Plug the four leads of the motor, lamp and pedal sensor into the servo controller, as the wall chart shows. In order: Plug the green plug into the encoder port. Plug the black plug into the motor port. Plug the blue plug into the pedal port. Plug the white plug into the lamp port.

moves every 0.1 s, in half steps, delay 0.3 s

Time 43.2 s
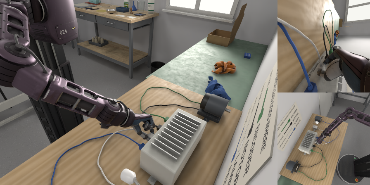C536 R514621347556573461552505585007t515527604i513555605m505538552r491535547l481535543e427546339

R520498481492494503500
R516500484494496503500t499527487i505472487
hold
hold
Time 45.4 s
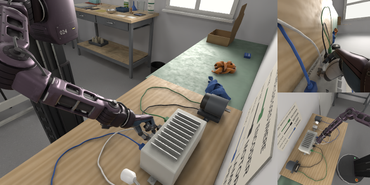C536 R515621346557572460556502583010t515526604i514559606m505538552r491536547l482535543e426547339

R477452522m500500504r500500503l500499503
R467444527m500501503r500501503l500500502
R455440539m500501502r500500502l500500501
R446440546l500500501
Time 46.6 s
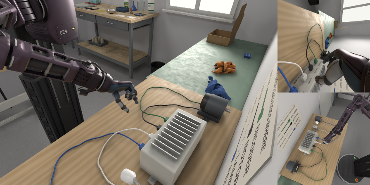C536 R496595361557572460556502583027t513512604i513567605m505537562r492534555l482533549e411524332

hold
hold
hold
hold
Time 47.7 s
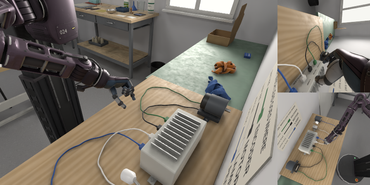C536 R494593363557572460556502583027t513512604i513567605m505537562r492534555l482533550e409524332

done
